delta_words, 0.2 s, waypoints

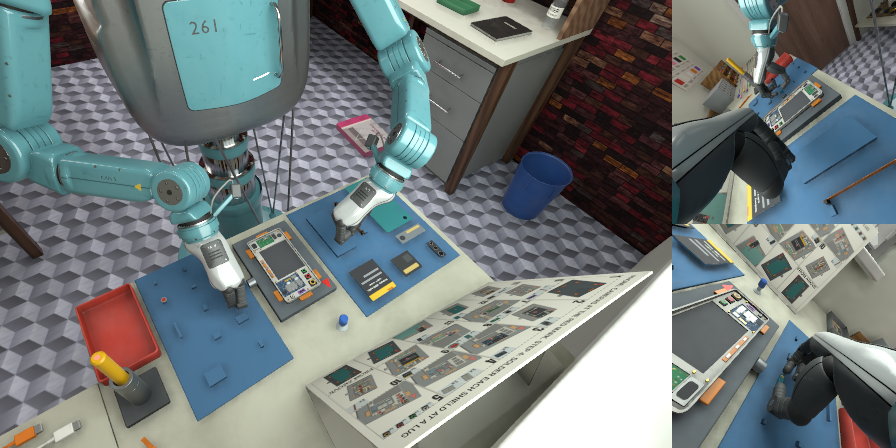R -138 632 334, -1 100 0, 53 0 -85, 9, tips 18 30 106, 18 64 107, 6 43 74. L 73 590 449, 0 100 0, 76 0 66, 0, tips 21 -44 80, 17 -47 124, 6 -44 74. Base. Camera 641, 7 77 63, 100 -9 0

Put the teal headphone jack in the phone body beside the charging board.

R right 0 tipright 1 close 7t500505500i500495500m500500500 L left 1t500500500i500500500m500500500 B500500500
